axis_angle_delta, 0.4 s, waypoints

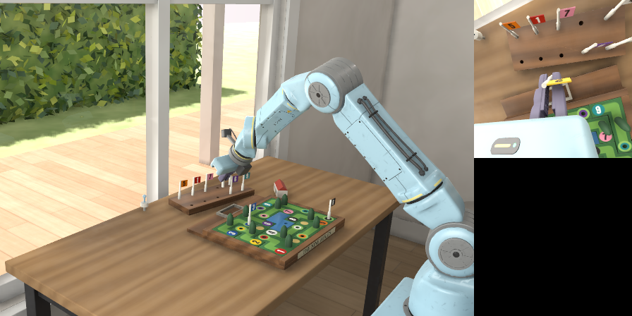R 720 -81 884, 57 -9 -81, -15 -99 0, 6. Base. Camera -131 1047 1407, 56 -77 -31, -80 -60 5

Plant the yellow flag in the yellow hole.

position: -13.0 9.8 -0.7; rotation: -0.34 0.05 0.94 7.6; gripper: 0.5
base: 0.0 0.0 0.0
